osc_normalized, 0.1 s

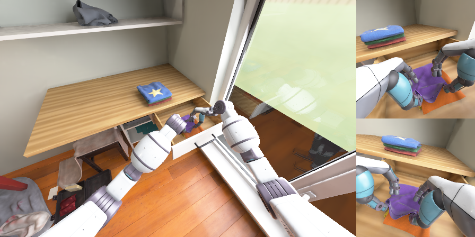R 800 -116 713, -17 34 -92, 90 44 -1, 40, tips 21 28 153, 30 89 154, 6 88 154. L 757 -29 715, 15 -34 -93, -90 -44 1, 41, tips 21 -27 153, 30 -88 154, 6 -89 154. Base. Head 0 46. Camera 228 0 1354, 69 0 -72, 0 -100 0

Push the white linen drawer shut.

[-0.015, -0.010, -0.002, -0.011, 0.016, -0.001, 0.32, 0.000, 0.000, 0.000, 0.000, 0.000, 0.000, 0.000, 0.000, 0.000, -0.007, -0.007, -0.001, -0.007, 0.012, 0.001, 0.32, 0.000, 0.000, 0.000, 0.000, 0.000, 0.000, 0.000, 0.000, 0.000, 0.000, 0.000, 0.000, 0.000, 0.000]
